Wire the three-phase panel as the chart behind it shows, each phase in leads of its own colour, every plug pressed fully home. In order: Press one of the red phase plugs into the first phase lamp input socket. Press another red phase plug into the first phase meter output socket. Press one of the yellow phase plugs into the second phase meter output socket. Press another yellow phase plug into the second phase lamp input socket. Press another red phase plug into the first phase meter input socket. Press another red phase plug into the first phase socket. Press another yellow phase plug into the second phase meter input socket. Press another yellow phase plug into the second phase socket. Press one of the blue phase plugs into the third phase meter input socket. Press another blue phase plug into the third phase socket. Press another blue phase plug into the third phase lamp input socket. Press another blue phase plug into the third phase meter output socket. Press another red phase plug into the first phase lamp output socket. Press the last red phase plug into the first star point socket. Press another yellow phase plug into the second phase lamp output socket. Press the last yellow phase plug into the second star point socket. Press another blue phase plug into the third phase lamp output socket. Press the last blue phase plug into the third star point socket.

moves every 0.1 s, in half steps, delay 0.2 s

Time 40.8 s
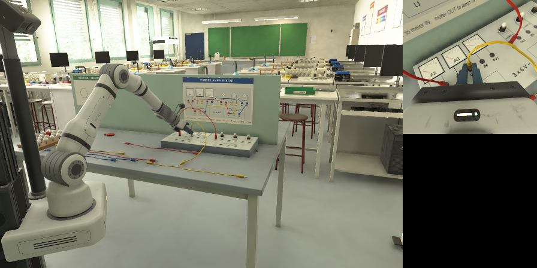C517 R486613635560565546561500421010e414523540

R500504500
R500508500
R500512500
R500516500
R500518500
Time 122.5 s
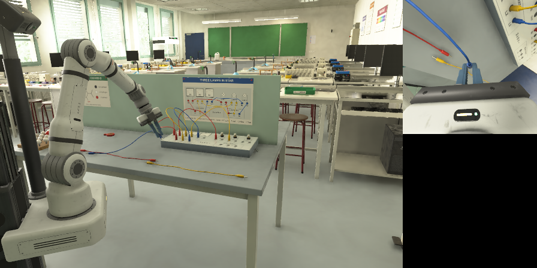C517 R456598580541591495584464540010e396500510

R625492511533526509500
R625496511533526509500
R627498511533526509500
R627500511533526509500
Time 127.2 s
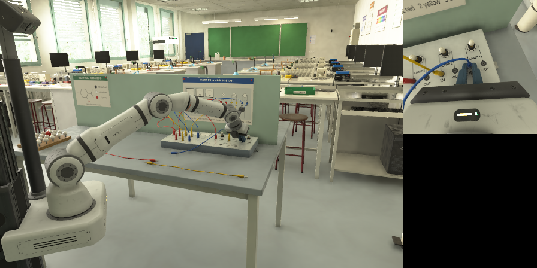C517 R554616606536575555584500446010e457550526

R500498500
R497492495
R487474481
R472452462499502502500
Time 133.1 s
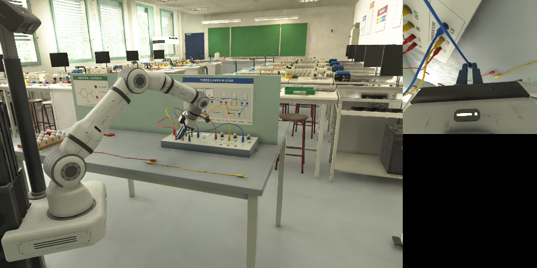C517 R472605597454587517530533410010e434525527

R555466513526470466500
R557472512524470466500
R561480513523470467500
R562486516525470468500
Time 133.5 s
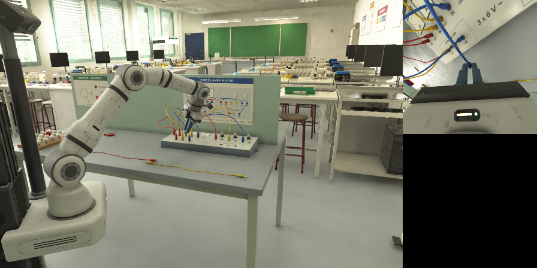C517 R483598599470592524556537426010e433523525

R562492518525470468500
R558500527526470466500
R553504538526470466500
R542510547526468466500
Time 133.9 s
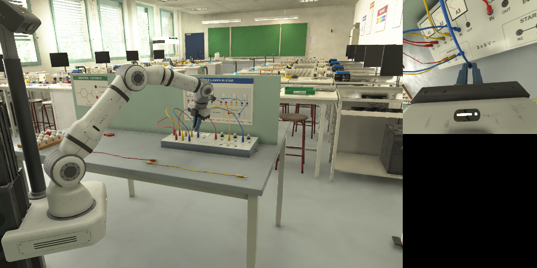C517 R496597603485592536578533448010e435524524

R529512553524468466500
R517512558526470466500
R510514562525470468500
R506520559525470468500
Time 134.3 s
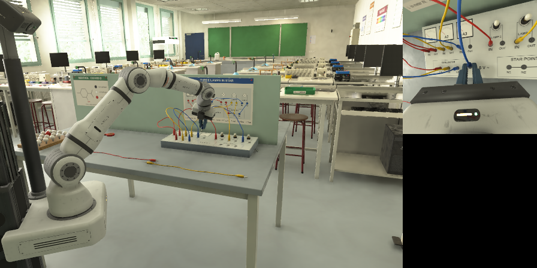C517 R502599614496587549594520472010e436526526

R504526558525472468500
R502536545518478476500
R501544530511486485500
R501536515
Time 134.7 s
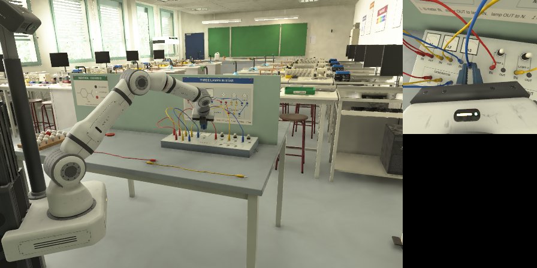C517 R503604625502578562600503493010e437529529

R498518506
R498504499
R498502499
hold
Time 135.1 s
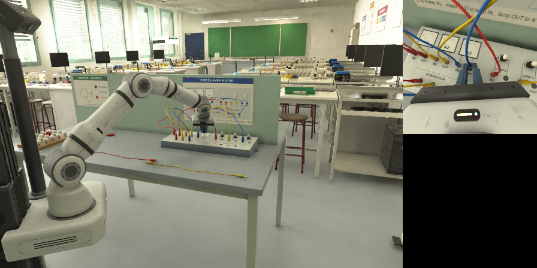C517 R503609627503577564600500496010e438531531

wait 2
R500502500
R500506500
R497510501
R497512501
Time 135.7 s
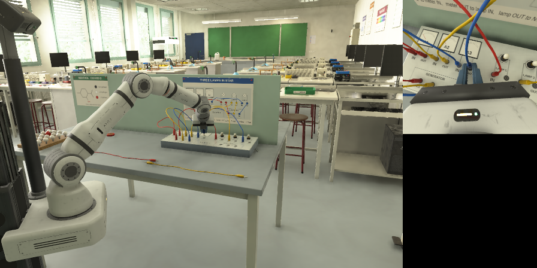C517 R503610627503577564600500495010e438531531

R498510499
R500508500
R500508500
R500510500
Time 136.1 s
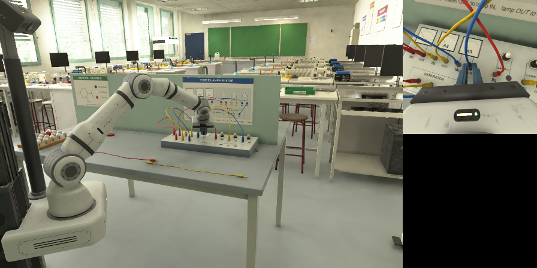C517 R503612627503577564600500495010e438532531

R500512500
R500512500
R500516500
R500518500
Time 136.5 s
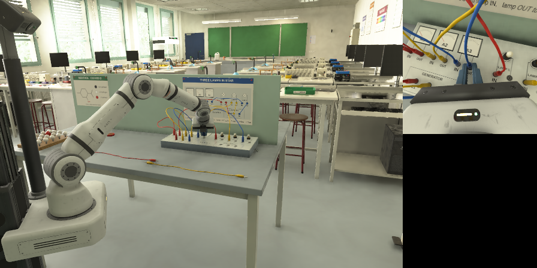C517 R503613627503577564600500495010e438533532

R500516500
R500518500
R500522500
R500524500
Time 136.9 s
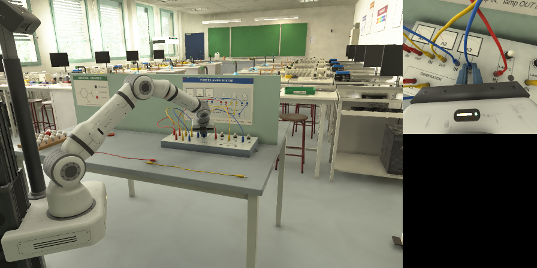C517 R503615627503576565600500495010e439533532

R500526500
R500520500
hold
R500520500497500501500
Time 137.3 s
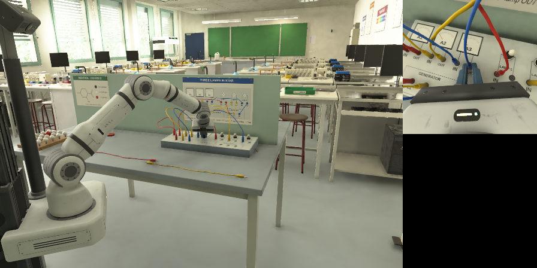C517 R503616627503576565600499496010e439534532

hold
hold
R500512500
R498506499497500501513
R498504499
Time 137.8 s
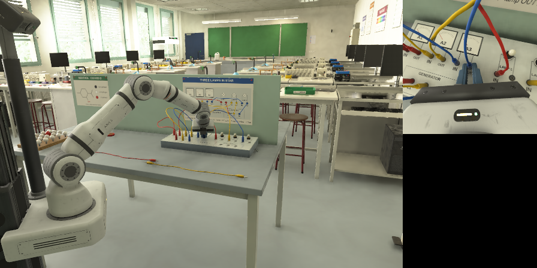C517 R503616627503576565600500496010e439534532

hold
R500502500
hold
hold
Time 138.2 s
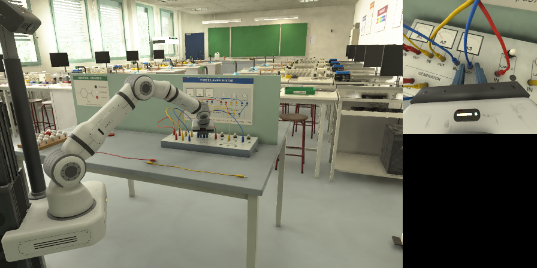C517 R503616627503576564600500496023e439534532

R499496496
R497476476
R494452454498498499500
R483438434488492492500
R469442427477484486500
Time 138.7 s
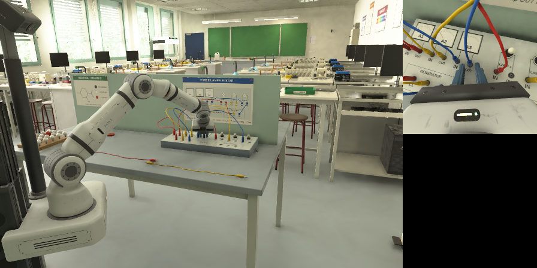C517 R503612623503577564600500496023e438529529

R452452428467478479500
R440464430459472476500
R430476436456470473500
R424486442454470473500
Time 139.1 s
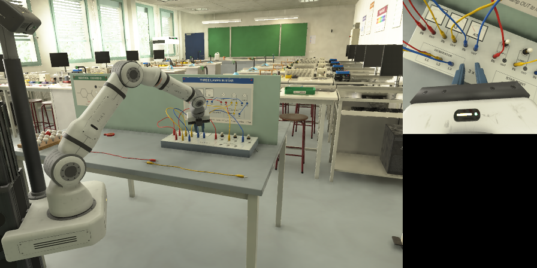C517 R494602608506587548599487511023e427517521

R421492445454470473500
R418496446454470473500
R418502446456472473500
R420506449456472473500
